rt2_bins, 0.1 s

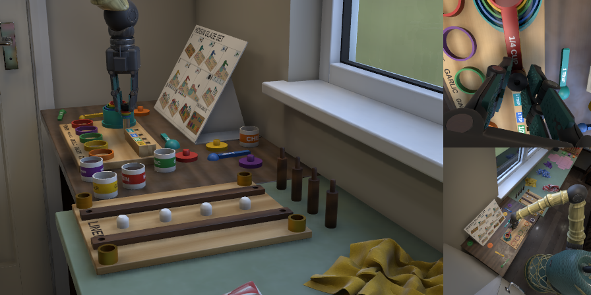R 677 -196 108, 0 1 -100, 85 -53 0, 24. Base. Camera 89 -1734 497, 47 83 -30, 87 -50 0

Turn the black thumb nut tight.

0 128 128 128 128 129 104 222 128 128 128
